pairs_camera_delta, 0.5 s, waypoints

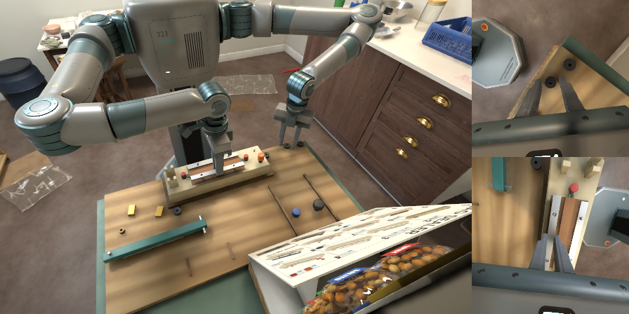R -56 37 760, -1 68 73, -36 -69 63, 15. L 203 -51 935, 0 68 74, 90 32 -29, 40. Base. Camera 688, 0 -68 -73

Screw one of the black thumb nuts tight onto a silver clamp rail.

R: position x=+0 y=+13 z=+13 rotation rx=-0.1 ry=+0.1 rz=+0.0 grip=-15 | L: position x=+0 y=+1 z=+2 rotation rx=-0.4 ry=+0.2 rz=-0.1 grip=-40 | base forward=+0 left=+0 turn_left=+0.0
